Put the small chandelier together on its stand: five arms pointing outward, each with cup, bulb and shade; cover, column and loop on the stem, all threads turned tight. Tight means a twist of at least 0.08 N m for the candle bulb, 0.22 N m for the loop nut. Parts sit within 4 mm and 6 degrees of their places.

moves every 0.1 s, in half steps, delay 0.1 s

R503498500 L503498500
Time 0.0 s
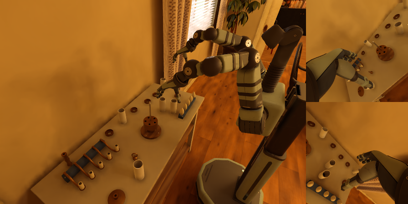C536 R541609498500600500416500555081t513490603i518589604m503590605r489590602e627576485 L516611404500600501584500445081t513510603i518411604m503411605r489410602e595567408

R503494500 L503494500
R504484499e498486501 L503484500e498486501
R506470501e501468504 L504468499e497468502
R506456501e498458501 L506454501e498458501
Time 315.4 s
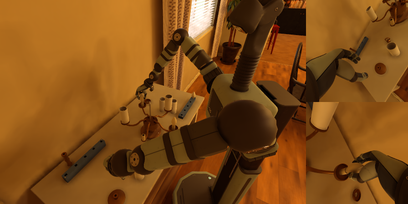C536 R474670489502600499404502528025t512520604i521557605m505557605r492535548e535562480 L464638329501600500569499428042t513488604i520434606m505433606r492466555e539553300

R498498494502608499500
R499498496502610499500
R500500497503614498500
R500500497503614498500
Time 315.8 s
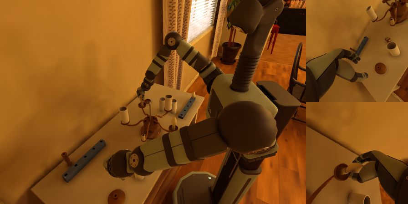C536 R474670489501600498453502588025t513520604i521557605m505557605r491536547e523564463 L464639329501600500569499428042t513488604i520434606m505433606r492466555e539553300

R499500498502614499500
R500500500500616500500t504520494
R502500499502616499500
R503500500502608499500
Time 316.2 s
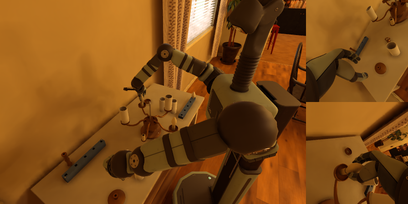C536 R473671489500600499534501594025t512519604i520557605m505557605r491536547e513577454 L464639328501600500570499428042t513488604i520434606m505433606r492466555e539553299

R502502499500600500500
R500502497498596504500e479608478
R499500496500602503500e490590507
R503500498499606498500e506570541
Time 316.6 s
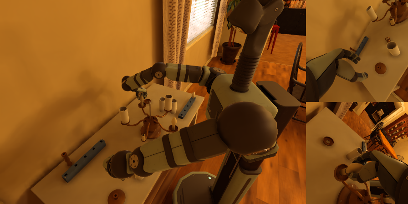C536 R473671489499600500589501545025t512519604i520556605m505557605r491536547e507599448 L464639328501600500570499428042t513488604i520434606m505433606r492466555e539553299

R504500499499598498500e508544561
R504500499497576500500e510522557
R504498499497540500500
hold
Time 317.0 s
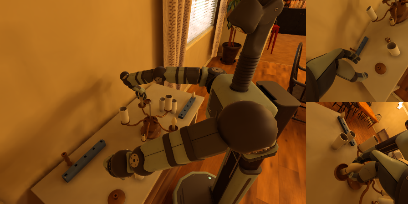C536 R473671488500600500598500478025t512520604i520557605m505557605r491536547e508607458 L464638329501600500570499428042t513488604i520434606m505433606r492466555e539553299

hold
hold
R503498498498500501500t503512497i499494498m500494498
Rt500502500i500499500m500499500e501496502
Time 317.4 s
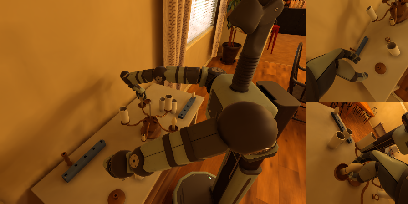C536 R473671488500600500596500473025t512520604i521557605m505558605r491536547e508607459 L464639329501600500570499428042t513488604i520434606m505433606r492466555e539553299

R503496498t500499500i500501500m500501500
R503496498498492501500
R503498498498454501500t500499500
R503498498498412501500i500501500m500500499
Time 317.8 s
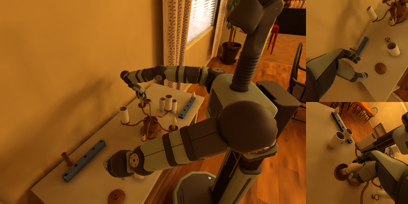C536 R473671489500600500597500474029t512518604i521559605m505560606r491536547e508605459 L464638329501600500569499428042t513488604i520434606m505433606r492466555e539553299

R504496495500392500500t500496500i500504500m500504500
R504496495500390500500t500494500i500506500m500507500r500499503
R504498499500390500500t500496500r501498505
R504500502500388500500i499503500m500502500r501498506e521418452
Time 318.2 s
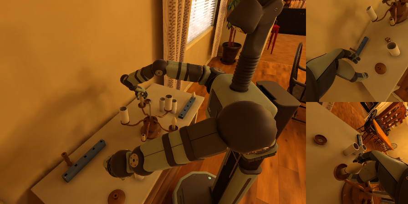C536 R473670488500600499590500543036t512515604i521562605m505563605r491535548e508591448 L464639329501600500569499428042t513488604i520434606m505433606r492466555e539553299

R504500502500390500500r500499505
R503500500501390502500t500501500r500500503
R503500500501390502500
R503498500500390500500r500500501
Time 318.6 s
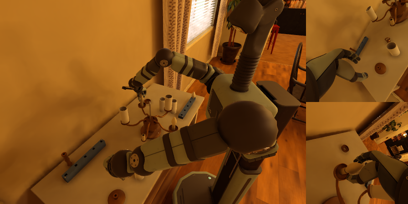C536 R473670488500600499530500596040t512513604i520565605m505565605r492534554e513574439 L465639329501600500569499428042t513488604i520434606m505433606r492466555e539553299

R503500500498390501500
R502500503498390501500e522466539
R502500503500392503500
R501500502500394503500
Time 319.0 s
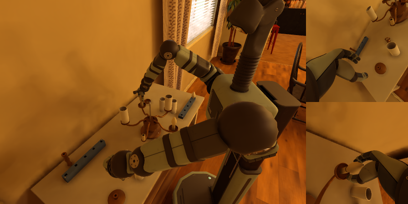C536 R474670488501600499451501587039t512514604i520565605m505565605r492534555e518565440 L464639328501600500569499428042t513488604i520434606m505433606r492466555e539553299

R501498502500394500500
R500498503500394500500
R500498503498392501500
R501500502498390501500
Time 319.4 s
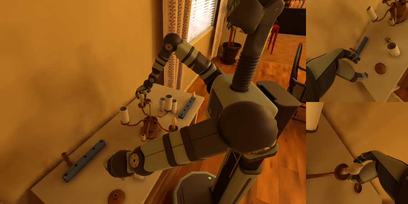C536 R474670488501600500404501528039t512514604i520565605m505565605r492534555e523562458 L464638329501600500569499428042t513488604i520434606m505433606r492466555e539553299

R503500500500388503500
R502500499500386503500
R502498499500388500500
R502498499500390500500
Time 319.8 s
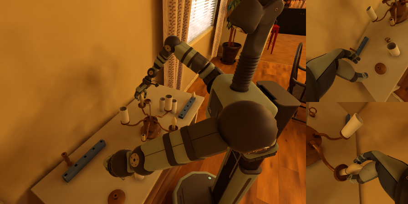C536 R473670488500600500414500450039t512514604i520565605m505565605r492534555e525572475 L465638329501600500569499428042t513488604i520434606m505433606r492466555e539553299

R503500498500398500500
R505500496500412500500e507586552
R503498498500420500500
R503498500500426500500e512588536
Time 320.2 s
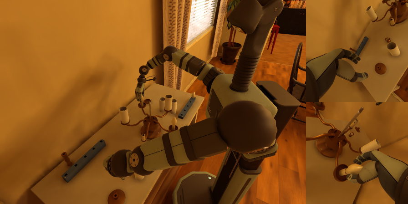C536 R473671488500600500471500404039t512514604i520565605m505565605r492534555e524589486 L464639329501600500570499428042t513488604i520434606m505433606r492466555e539553299

R504500505503430500500e504564512
R504496499500428500500
R504498495500422500500
R504498495500418500500
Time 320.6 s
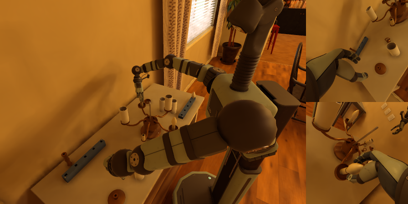C536 R473671489500600501524501403039t512514604i520565605m505565605r492534555e525603490 L465639329501600500569499428042t513488604i520434606m505433606r492466555e539553299

R504498495500436500500
R504498495500462500500e480506477
R505498496500484500500
R503496498500494500500
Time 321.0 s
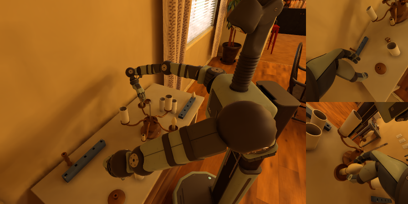C536 R473671488500600500564500423039t512514604i520565605m505565605r492534555e521609484 L464639329501600500569499428042t513488604i520434606m505433606r492466555e539553299

R504498499
hold
hold
Rt500503500i500497500m500497500
Rt500507500i500493500m500493500
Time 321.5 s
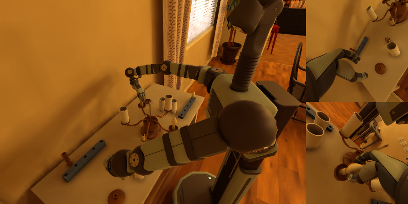C536 R473671488500600500566500425039t512514604i520565605m505565605r492534555e520609483 L464638329501600500569499428042t513488604i520434606m505433606r492466555e539553299

R503498498500502500500t500510500i500490500m500495500
Rt500504500i500495500m500495500
Rt500498500i500499500m500495500
R505498496500508500500t501507498i500496499m500497499
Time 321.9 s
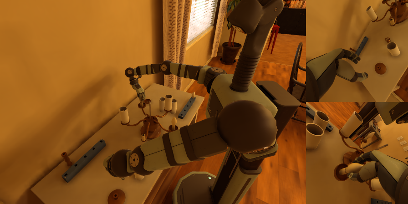C536 R473671488500600500565500424028t512519605i520558606m505559605r492534555e520609483 L464638329501600500569499428042t513488604i520434606m505433606r492466555e539553299

R506498498501546502500t501516496i499493498m500495498r500500498
R504498499503586500500
R503498498500606500500t501516496i499494498m500495498r500500497
R504498495500610500500t502514497e524412515
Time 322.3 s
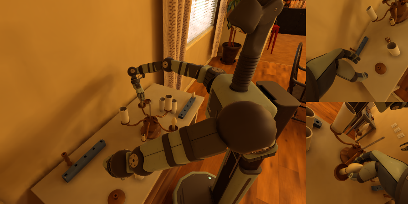C536 R473671488500600501529501404026t512520604i520557605m505558605r492534554e525600490 L464639329501600500569499428042t513488604i520434606m505433606r492466555e539553299

R504496495499610498500t503516496i499493498m500494498r500500498
R502496496500612500500t503518495i499492498m500493497r500500498
R502498496501614502500t504520494i499491498m500492497r500500498
R504498499502614499500r500500498e525416476
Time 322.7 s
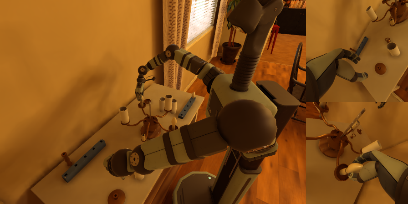C536 R473671488501600500459500409025t512520604i520557605m505558605r492534551e528583488 L464638329501600500570499428042t513488604i520434606m505433606r492466555e539553299

R504498499502614499500r500501498
R503500498502614499500r500501498
R502500499502612499500
R500500497502612499500
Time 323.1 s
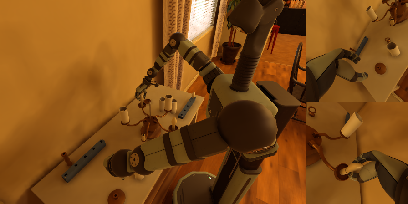C536 R474671489501600499405501470025t512521604i521557605m505558605r492534549e533567482 L465638329501600500569499428042t513488604i520434606m505433606r492466555e539553299

R499498496503610498500t503518495r500501499
R499498496503608498500
R499498496503592500500
R499498496503576500500
